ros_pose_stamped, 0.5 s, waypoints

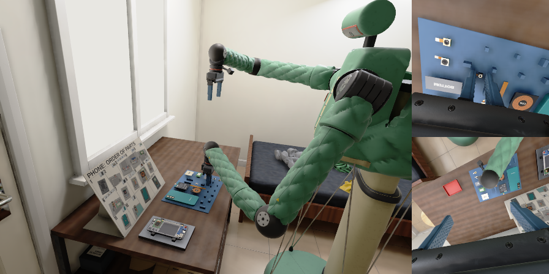R 681 81 504, 0 0 -100, 0 100 0, 110. L 657 130 20, 0 0 -100, -10 100 0, 18. Camera 262 1160 720, 36 -86 -36, -91 -41 6
right_pose: {position: {x: 0.6809, y: 0.0811, z: 0.5040}, orientation: {x: 0.000, y: -1.000, z: 0.001, w: 0.001}}
right_gripper: {position: 0.1100}
left_pose: {position: {x: 0.6567, y: 0.1299, z: 0.0196}, orientation: {x: -0.050, y: 0.999, z: 0.002, w: 0.001}}
left_gripper: {position: 0.0179}

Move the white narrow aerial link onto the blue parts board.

right_pose: {position: {x: 0.6810, y: 0.0813, z: 0.5040}, orientation: {x: 0.000, y: -1.000, z: 0.001, w: 0.001}}
left_pose: {position: {x: 0.6566, y: 0.1304, z: 0.0296}, orientation: {x: -0.050, y: 0.999, z: 0.002, w: 0.001}}
left_gripper: {position: 0.0149}
